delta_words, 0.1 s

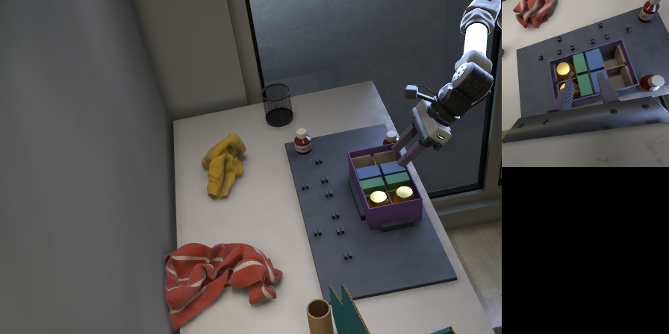R 188 951 1070, -67 75 -4, -5 0 100, 43. Base. Camera 1094, -11 65 75, 99 16 0

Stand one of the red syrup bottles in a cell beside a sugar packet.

R right 1 up 1 away 54 cw 3 tipright 1 open 1 B500500500
